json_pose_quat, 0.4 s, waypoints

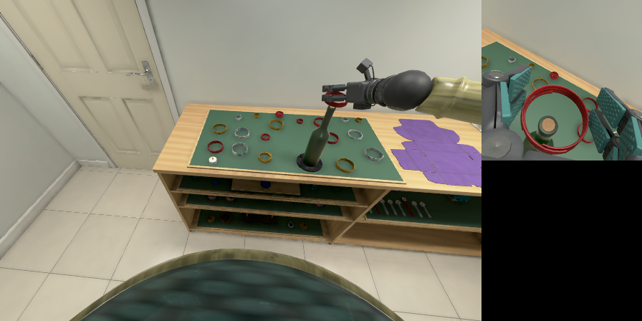R 760 -277 371, 85 27 -46, 30 -95 0, 82. Base. Camera 129 5 688, 67 6 -74, 8 -100 0
{"arm": {"position": [0.760, -0.277, 0.371], "rotation": [0.080, -0.843, -0.132, -0.515], "gripper": 0.082}, "base": [0.000, 0.000, 0.000]}

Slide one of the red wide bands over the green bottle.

{"arm": {"position": [0.760, -0.278, 0.368], "rotation": [0.079, -0.844, -0.132, -0.514], "gripper": 0.083}, "base": [0.000, 0.000, -0.002]}
